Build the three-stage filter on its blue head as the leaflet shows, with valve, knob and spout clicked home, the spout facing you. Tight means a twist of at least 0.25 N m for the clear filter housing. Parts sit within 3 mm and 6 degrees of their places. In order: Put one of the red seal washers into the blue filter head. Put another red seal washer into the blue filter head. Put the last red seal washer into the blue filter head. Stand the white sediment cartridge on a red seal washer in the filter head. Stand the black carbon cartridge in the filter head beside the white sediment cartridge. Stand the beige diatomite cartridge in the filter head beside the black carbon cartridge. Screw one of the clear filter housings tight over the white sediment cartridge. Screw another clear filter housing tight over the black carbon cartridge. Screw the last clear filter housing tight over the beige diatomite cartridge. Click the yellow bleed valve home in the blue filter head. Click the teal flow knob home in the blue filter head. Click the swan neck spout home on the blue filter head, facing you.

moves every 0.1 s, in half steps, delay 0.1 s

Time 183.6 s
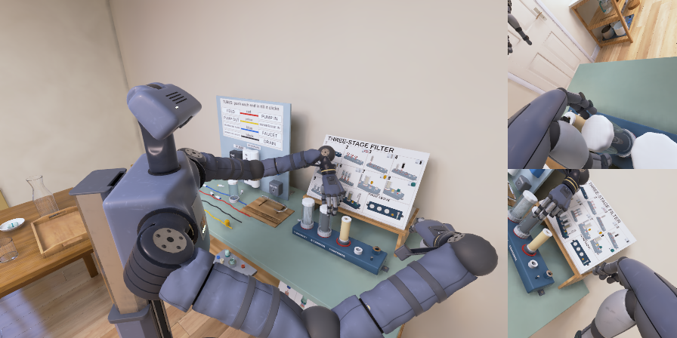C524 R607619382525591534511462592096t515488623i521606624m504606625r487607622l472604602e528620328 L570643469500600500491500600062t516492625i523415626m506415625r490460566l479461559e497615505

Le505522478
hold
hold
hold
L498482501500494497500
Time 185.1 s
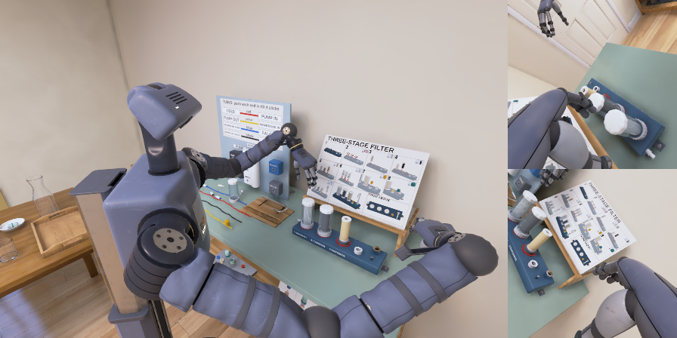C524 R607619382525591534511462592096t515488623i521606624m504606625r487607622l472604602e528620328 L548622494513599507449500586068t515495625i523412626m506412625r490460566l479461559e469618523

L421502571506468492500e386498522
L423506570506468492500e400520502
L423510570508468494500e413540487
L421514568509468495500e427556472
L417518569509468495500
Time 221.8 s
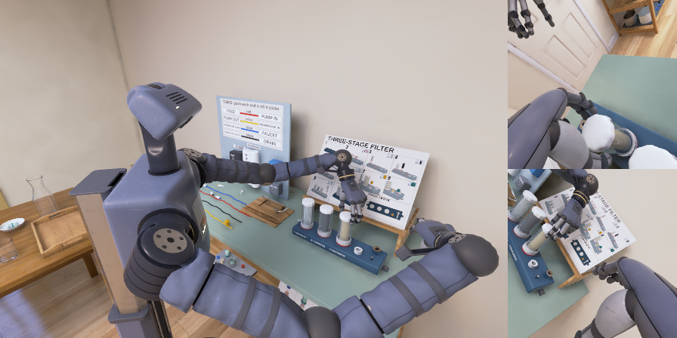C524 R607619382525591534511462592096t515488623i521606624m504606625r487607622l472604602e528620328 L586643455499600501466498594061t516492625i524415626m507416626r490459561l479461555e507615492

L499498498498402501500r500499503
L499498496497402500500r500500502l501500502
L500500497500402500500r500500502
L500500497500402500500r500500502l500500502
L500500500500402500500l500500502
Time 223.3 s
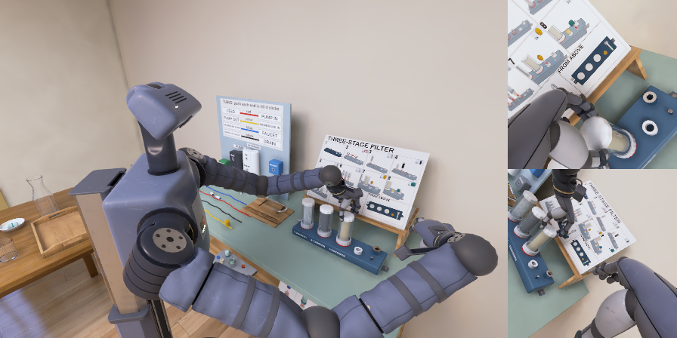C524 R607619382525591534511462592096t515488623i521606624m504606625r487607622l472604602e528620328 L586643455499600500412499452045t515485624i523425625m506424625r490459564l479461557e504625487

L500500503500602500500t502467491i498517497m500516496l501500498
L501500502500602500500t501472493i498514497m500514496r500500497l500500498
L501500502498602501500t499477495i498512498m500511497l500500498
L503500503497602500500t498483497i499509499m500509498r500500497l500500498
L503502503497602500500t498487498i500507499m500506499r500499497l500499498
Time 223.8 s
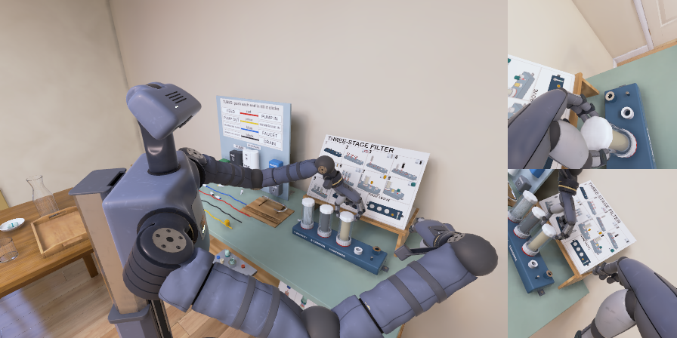C524 R607619382525591534511462592096t515488623i521606624m504606625r487607622l472604602e528620328 L585643455498600501408498539045t516485624i523425625m506424625r490460560l479460554e498622498

L503500503499602498500t497489499i500505500m500505500
L503502503500602500500t497490499m500504500
L503502503500602500500t497487498i499506499m500506499r499499499l500499499
L504502502498596501500t497484497i499509498m500508498
L504500502498562501500l500499499
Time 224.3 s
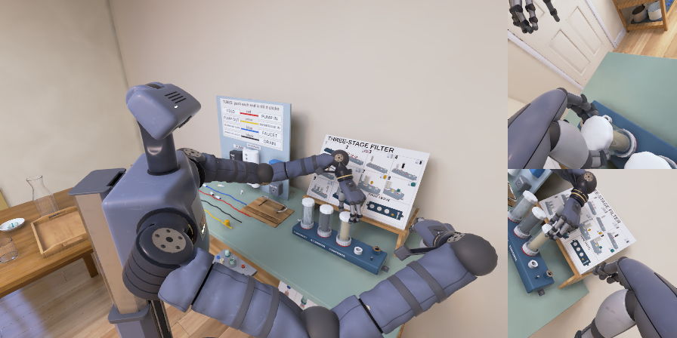C524 R607619382525591534511462592096t515488623i521606624m504606625r487607622l472604602e528620328 L585643455500600501476499597047t516485625i524424626m506423626r490459557l479459552e508612491

L504500502500524500500t497481496i498511498m500510497r500499499
Lt497478496i498512498m500511497
Lt497477496
Lt498483497i499509499m500509498
L504500502500502500500t499495499i500503499m500503499
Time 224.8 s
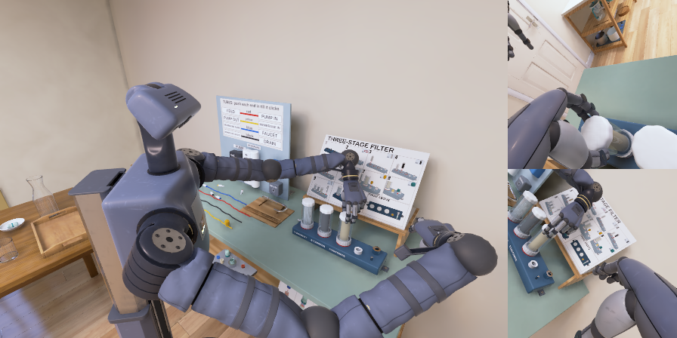C524 R607619382525591534511462592096t515488623i521606624m504606625r487607622l472604602e528620328 L585643455500600501503499600046t516484624i524424625m507423625r490457556l478458551e514606484

L504500502500504500500t500501500i500499500m500499500
L503500500500502500500t500503500i500498500m500498500
L503500500500496500500t499504500i499497500m500497500
L501500502500486500500t499504500i499496500m500496500
L500500500500472500500t499504500i499494500m500495500r500502504l500502504
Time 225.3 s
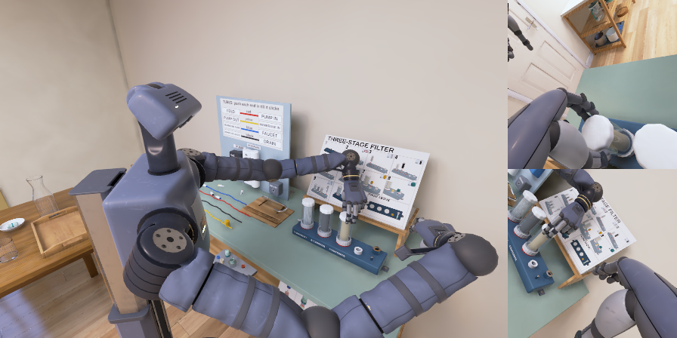C524 R607619382525591534511462592096t515488623i521606624m504606625r487607622l472604602e528619328 L586643455499600501503499600051t517487624i525421625m507421625r490457556l478458551e514606484

L500500500500444500500r500501504l500501503
L498500501500418500500t499501500r500502507l501502506
L498500501500404500500
L497500500500402500500r500501505l500500503
L497498497499402498500r500500502l500500502
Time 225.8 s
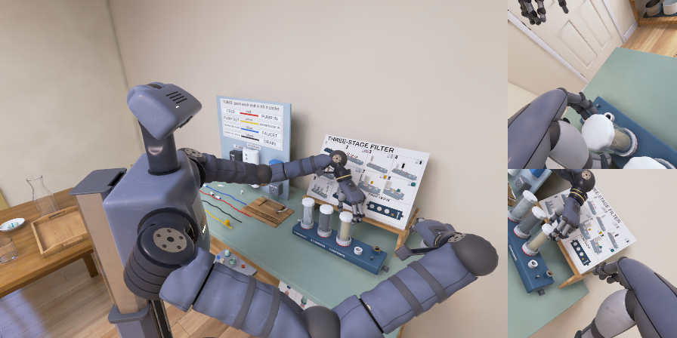C524 R607619382525591534511462592096t515488623i521606624m504606625r487607622l472604602e528619328 L586643455499600501449498586060t515491624i524415625m507416625r490460563l479461556e504617495

L499498496499402498500r500500502l500500502
L500498497500402500500
L502500499500402500500r500500501
L502500499500402500500
L500500500500402500500t500495500i500504500m499504500e526506460
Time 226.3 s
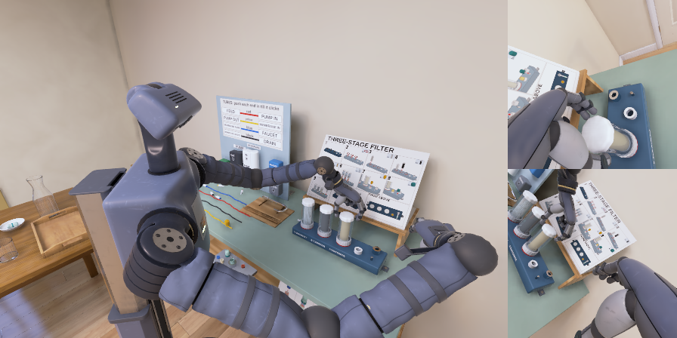C524 R607619382525591534511462592096t515488623i521606624m504606625r487607622l472604602e528619328 L586643455499600500401499514060t515491624i524415625m507416625r490460566l478461559e498623498

L500500500500402500500i500505500m499505500
L500500497500408500500t500495500i500505500m500505500
L500500497501444502500t500501500i500505500m500505500
Lt500501500i500505500m500504500
L498500501500500503500t501490499m500504499
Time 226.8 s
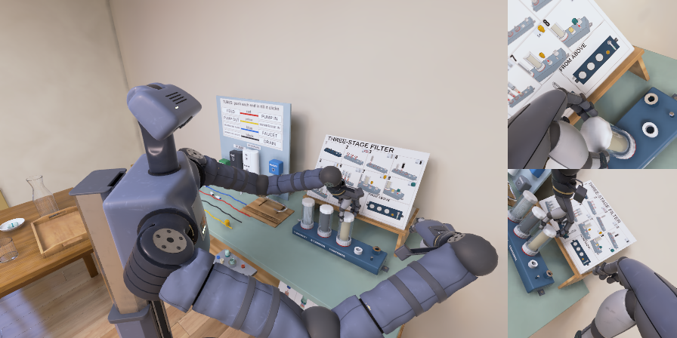C524 R607619382525591534511462592096t515488623i521606624m504606625r487607622l472604602e528620328 L586643455500600499419500441051t515487624i524421625m506421625r490460566l478461559e505624486

L498500501498510501500t502476496i499509498m500510497r500500497l501500498
L498500501500542500500t503464491i498515497m500516495
L500500500500574500500t502465491r500500497l501500497
L501500502500590500500t502464490i499517496m499519494r500500497e469490560
L501500502500594500500t502466491m499518495r500500497l500500498
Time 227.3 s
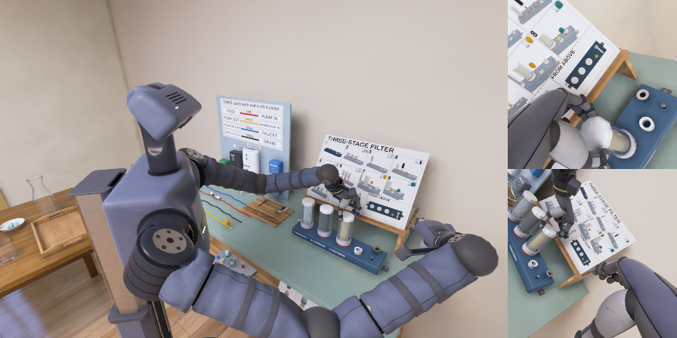C524 R607619382525591534511462592096t515488623i521606624m504606625r487607622l472604602e528620328 L586643455499600500406499465045t516485624i523425625m506424625r490460563l479460557e502624491

L501500502500594500500t501469493i499514498m500515496l500500498
L501500502500594500500t499475495i499511498m500512497r500500497l500499498
L500500503499594498500t498481497i499507499m501509498l500499498
L503500503497592500500t499479496i499509498r500499497l500499498
L503500503497584500500t500468492i498514497m500516495l500499498
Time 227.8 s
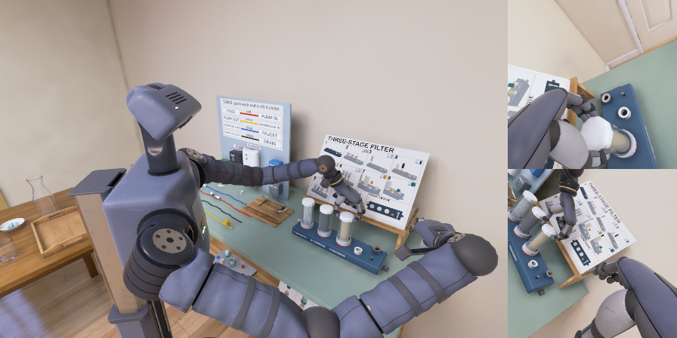C524 R607619382525591534511462592096t515488623i521606624m504606625r487607622l472604602e528620328 L585643455499600501412499548046t516485624i524425625m506424625r490460559l479460554e498620500

L503500503499576498500t500463489i498517496m499518494
L503500503500570500500t500462489i498518496m499519494r500499499l500499499
L504498502500564500500
L504498502500542500500r499499499
hold
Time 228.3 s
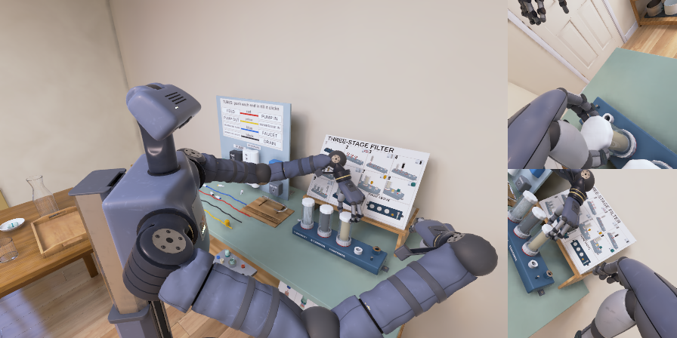C524 R607619382525591534511462592096t515488623i521606624m504606625r487607622l472604602e528620328 L585643455499600501461499592045t517485624i524425625m506425625r490459557l478458552e506614494

hold
Lt498463489r500498499l500500499
L504498502499504498500
L504500502500522500500
L504500502500542500500
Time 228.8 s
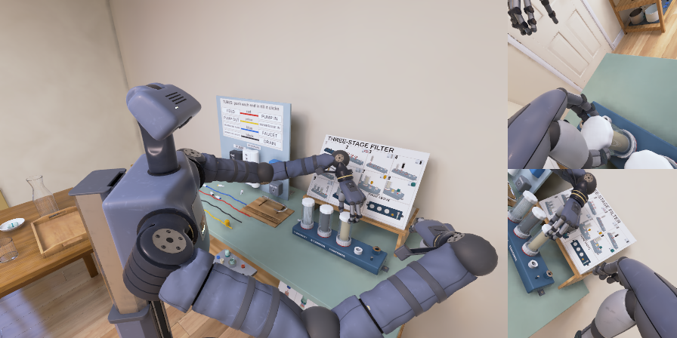C524 R607619382525591534511462592096t515488623i521606624m504606625r487607622l472604602e528620328 L585643455500600500471500596045t517484624i524425625m506424625r490457556l478458551e507613493

L504498502500552500500
L504498502500550500500
L501498502500534500500t493463489i498519496
hold
Lt488463488i499520495
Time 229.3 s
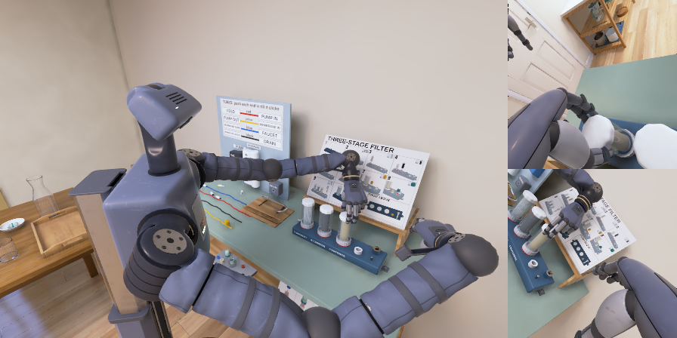C524 R607619382525591534511462592096t515488623i521606624m504606625r487607622l472604602e528620328 L586643455500600501505499600044t523484624i523424625m505426625r490457556l478458551e514606484

hold
Lt495473494i500516497m501514496
Lt496490499i500505499m501505499
Lt500501500i500499500m500499500
Lt499502500i499498500m500498500
Lt499503500i499497500m500497500
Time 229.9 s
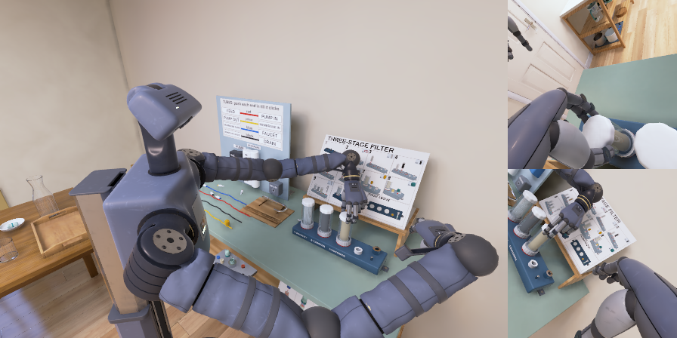C524 R607619382525591534511462592096t515488623i521606624m504606625r487607622l472604602e528620328 L586643455500600501505499600046t524485624i524423625m505425626r490457556l478458551e514605484

Lt499504500i500496500m500496500
Lt496507500i500492500m500492500r500502504l501502504
Lt494504500i501494500m501493500r500501503l500501503
Lt494502500i501498500m501496500r500502507l501502506
Lt495500500r500501504
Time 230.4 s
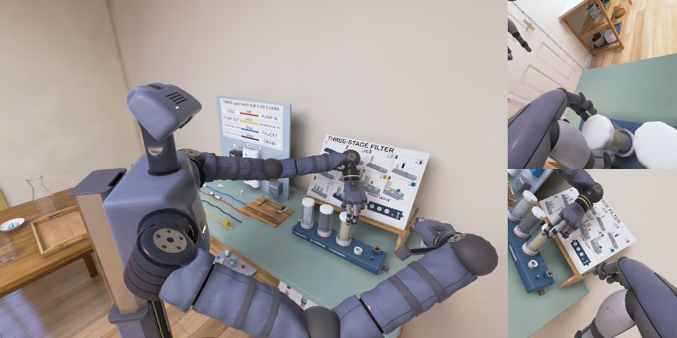C524 R607619382525591534511462592096t515488623i521606624m504606625r487607622l472604602e528620328 L586643455500600501506499600061t520491624i523414626m505416626r490458558l478460553e514605484

L500500500500494500500t497499500r500500504l500500502
L500500500500460500500r500500502l500500502
L501502502500424500500r500500502
L497500503500406500500r500500502l501501503
L497498503500402500500r500500502
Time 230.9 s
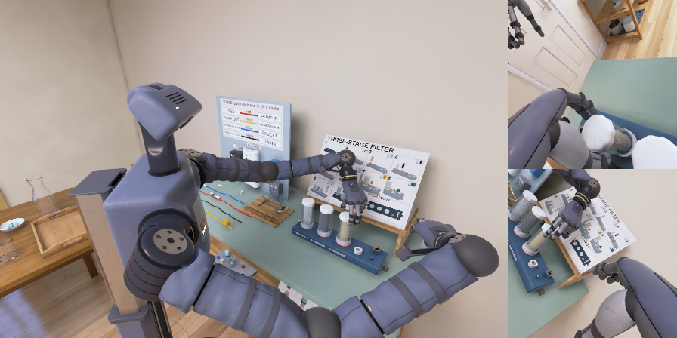C524 R607619382525591534511462592096t515488623i521606624m504606625r487607622l472604602e528620328 L586643455499600501479499598060t515491624i524415626m506415626r490459564l478460558e509611490

L499498498499402498500r500501501e452530548
L501500494499402498500t500496500i500504500m500504500r500501501
L499500496500402500500t500495500i500505500m500505500
L499500498497410500500m500505500
L500498500499444498500t500496500i500505500m500506500
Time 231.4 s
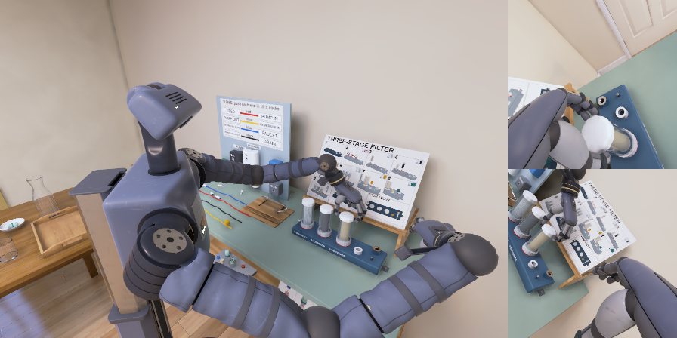C524 R607619382525591534511462592096t515488623i521606624m504606625r487607622l472604602e528620328 L586643455499600501411499545055t515488625i524418626m506418626r490460566l479461560e498619501

Lt500501500i500505500
L502500499501500502500t501492500m500504499r500500499l500500499
L502500499498506501500t502479497i499508499m500508498r500500497l500500498
Lt503466491i498513497m500513495l501500497
L500500500500508500500t503464490i498514497m500514495r500500497
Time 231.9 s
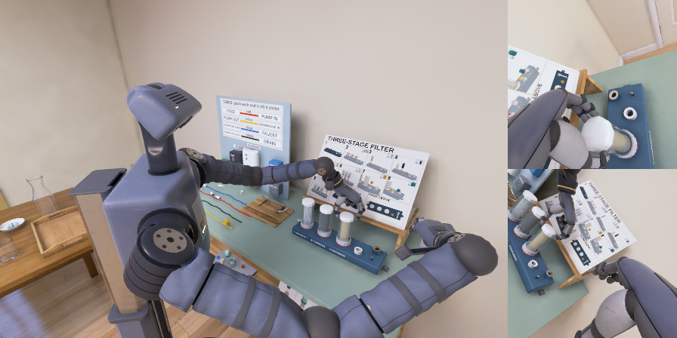C524 R607619382525591534511462592096t515488623i521606624m504606625r487607622l472604602e528620328 L586643455499600500403499523048t515487625i524424626m506424625r490460565l479461559e498620500

L502500499500526500500t503462489i498518496m500518495r500500497l501499497
L502498499500546500500i499519496m500518495
L502498499500558500500t499463489r500500497l500500498
L499498496500556500500t495463489m500516495r500500497l500500498
L498498494499538498500t490463489m501514495l500500498
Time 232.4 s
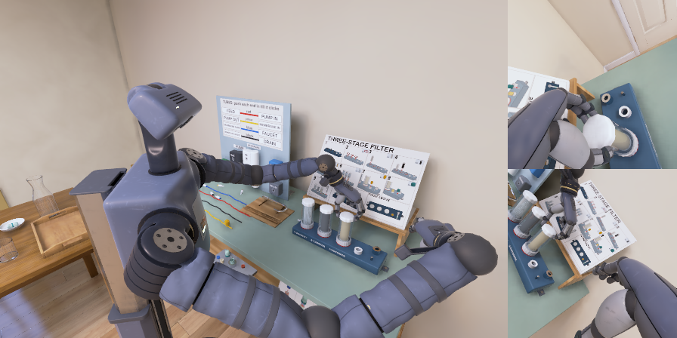C524 R607619382525591534511462592096t515488623i521606624m504606625r487607622l472604602e528620328 L586643456499600500412499548044t524484624i523423625m505427625r490460561l479460555e498619501

Lt487463489r500499497l500499498
Lt485463489l500499498
Lt484463489
Lt489471493i500515497m501510497
Lt495490499i500505499m501503499l500500501
Lt500501500i500499500m500499500r500500501
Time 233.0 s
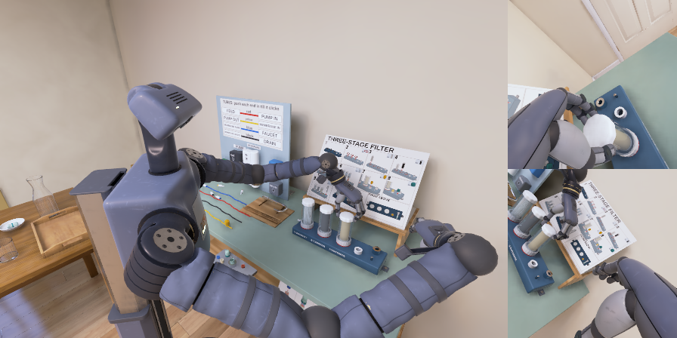C524 R607619382525591534511462592096t515488623i521606624m504606625r487607622l472604602e528620328 L586643456500600500420499560043t527484624i523423625m504427625r490459557l478459552e499618501

Lt500502500i500498500m500498500
Lt500503500i500496500m500497500
Lt500503500i500495500m500496500
Lt494508500i500492500m501489500r500501503l500500502
L500500500t491506500i500495500m502491500r500502503l500500503
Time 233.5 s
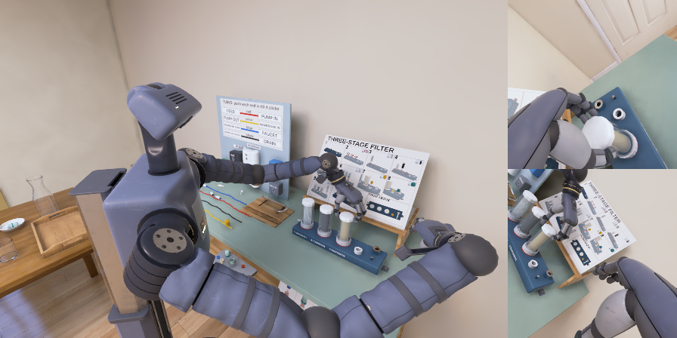C524 R607619382525591534511462592096t515488623i521606624m504606625r487607622l472604602e528620328 L586643455500600500422500562053t527488624i523418625m504423625r490459558l478460553e499618501

Lt491503500r500501505l500501503
Lt494500500i501500500r500500504
Ll500500502
Lt498499500r500499503l501500502
Lr500500502
Ll501501503
